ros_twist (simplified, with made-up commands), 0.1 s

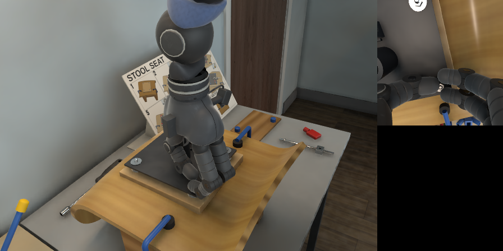R 487 -519 231, -1 0 -100, -37 93 0, 0, tips 0 -12 158, 15 6 158, -15 11 161. Base. Camera 601 -107 625, -21 -81 -54, -95 29 -7

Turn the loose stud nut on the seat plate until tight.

twist: {linear: {x: 0.004, y: 0.012, z: -0.001}, angular: {x: 0.01, y: -0.01, z: -1.81}}
gripper: {position: 0.000}
thumb: {thumb_x: 0.000, thumb_y: 0.000, thumb_z: 0.000}
index: {index_x: 0.000, index_y: 0.000, index_z: 0.000}
middle: {middle_x: 0.000, middle_y: 0.000, middle_z: 0.000}
cmd_vel: {linear: {x: 0.000, y: 0.000}, angular: {z: 0.00}}
